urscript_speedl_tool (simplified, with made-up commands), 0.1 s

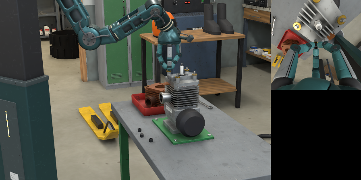R 124 402 1600, -1 100 0, -89 -1 -46, 9, tips 0 -12 152, 11 6 152, -12 7 152. Base. Camera 664, -1 30 95, 100 3 0

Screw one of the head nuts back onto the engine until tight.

speedl(in_tool([0.000, 0.000, 0.000, -0.01, -0.02, -1.62]), a=5)
rq_move(236)
set_thumb([0.000, -0.011, 0.003])
set_index([0.000, 0.000, 0.000])
set_middle([0.000, 0.000, 0.000])
set_base([0.000, 0.000, 0.00])
